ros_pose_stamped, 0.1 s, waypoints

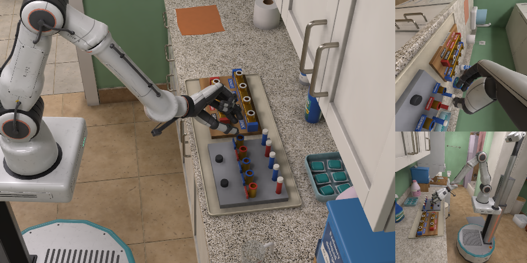R 655 147 126, 80 -9 -59, 13 99 2, 30, tips 21 41 177, 33 92 177, 9 92 178, -14 57 94, -30 56 85. Camera 586 -1113 1352, -2 71 -71, 100 3 0
pose: {position: {x: 0.6553, y: 0.1474, z: 0.1262}, orientation: {x: 0.062, y: 0.890, z: -0.018, w: 0.451}}
gripper: {position: 0.0302}
thumb: {thumb_x: 0.0213, thumb_y: 0.0407, thumb_z: 0.1767}
index: {index_x: 0.0332, index_y: 0.0924, index_z: 0.1774}
middle: {middle_x: 0.0086, middle_y: 0.0920, middle_z: 0.1778}
ring: {ring_x: -0.0141, ring_y: 0.0573, ring_z: 0.0939}
little: {little_x: -0.0303, little_y: 0.0556, little_z: 0.0848}

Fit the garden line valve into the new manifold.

pose: {position: {x: 0.6548, y: 0.1528, z: 0.1060}, orientation: {x: 0.043, y: 0.884, z: -0.022, w: 0.465}}
thumb: {thumb_x: 0.0212, thumb_y: 0.0405, thumb_z: 0.1762}
index: {index_x: 0.0332, index_y: 0.0925, index_z: 0.1775}
middle: {middle_x: 0.0086, middle_y: 0.0921, middle_z: 0.1778}
ring: {ring_x: -0.0141, ring_y: 0.0573, ring_z: 0.0940}
little: {little_x: -0.0303, little_y: 0.0556, little_z: 0.0843}
